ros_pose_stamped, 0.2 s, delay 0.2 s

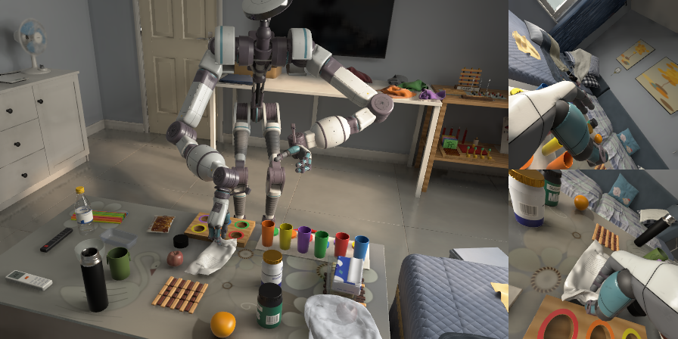R 791 -199 46, -12 6 -99, 87 -47 -13, 9, tips 21 36 153, 23 77 155, 9 54 93. L 656 81 328, 70 -71 -8, -71 -71 0, 90, tips 22 -3 153, 30 -113 155, 6 -113 154. Camera 2145 -167 967, -91 7 -41, 6 100 3
right_pose: {position: {x: 0.7908, y: -0.1988, z: 0.0458}, orientation: {x: -0.856, y: -0.512, z: 0.035, w: 0.057}}
right_gripper: {position: 0.0093}
right_thumb: {thumb_x: 0.0213, thumb_y: 0.0358, thumb_z: 0.1531}
right_index: {index_x: 0.0235, index_y: 0.0767, index_z: 0.1551}
right_middle: {middle_x: 0.0085, middle_y: 0.0543, middle_z: 0.0931}
left_pose: {position: {x: 0.6558, y: 0.0814, z: 0.3281}, orientation: {x: 0.680, y: -0.282, z: 0.625, w: 0.259}}
left_gripper: {position: 0.0902}
left_thumb: {thumb_x: 0.0215, thumb_y: -0.0028, thumb_z: 0.1531}
left_index: {index_x: 0.0303, index_y: -0.1134, index_z: 0.1546}
left_middle: {middle_x: 0.0061, middle_y: -0.1134, middle_z: 0.1544}

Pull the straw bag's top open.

right_gripper: {position: 0.0000}
right_thumb: {thumb_x: 0.0214, thumb_y: 0.0420, thumb_z: 0.1531}
right_index: {index_x: 0.0249, index_y: 0.0673, index_z: 0.1552}
right_middle: {middle_x: 0.0085, middle_y: 0.0548, middle_z: 0.0931}
left_pose: {position: {x: 0.6559, y: 0.0812, z: 0.3279}, orientation: {x: 0.680, y: -0.282, z: 0.625, w: 0.259}}
left_index: {index_x: 0.0303, index_y: -0.1136, index_z: 0.1546}
left_middle: {middle_x: 0.0061, middle_y: -0.1126, middle_z: 0.1544}
